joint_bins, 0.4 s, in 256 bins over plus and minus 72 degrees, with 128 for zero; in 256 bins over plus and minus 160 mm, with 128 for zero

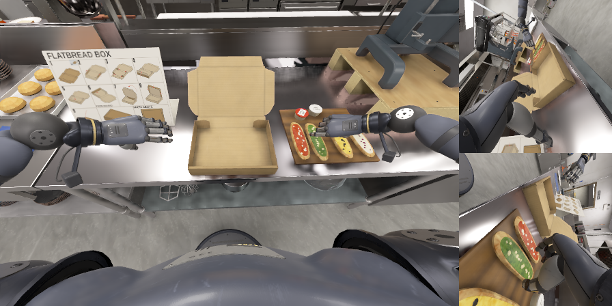R joints 20 87 -36 102 128 -42 -111, 489 -395 67, 56 -1 -83, 3 100 1, 45, tips 15 5 125, 15 88 126, 6 44 74, -10 40 66, -21 39 60. L joints 21 78 -23 132 95 -45 -49, 429 215 146, 44 -11 -89, -12 98 -17, 96, tips 15 12 123, 21 -101 126, 4 -106 126, -13 -107 121, -28 -104 102. Torso joints 729. Base. Head -4 57. Camera 120 -5 537, 54 -4 -84, -7 -100 0

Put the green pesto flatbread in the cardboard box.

125 123 126 124 125 131 123 121 128 128 128 128 128 128 128 128 128 128 128 128 128 128 128 128 128 128 128 128 128 128 255 128 128 128 128 128 128 128 128 128 128 128 128 128 128 128 128 128 128 128 128 128
